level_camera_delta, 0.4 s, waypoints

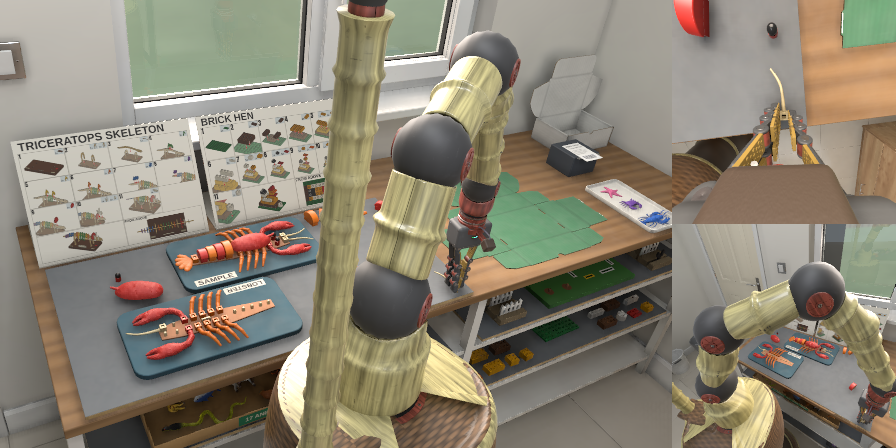R 385 964 1222, 0 100 0, 92 0 39, 12. Base. Camera 1000, 5 56 83, 100 -9 0

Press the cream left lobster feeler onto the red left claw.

R498471499500499500488 B500500500
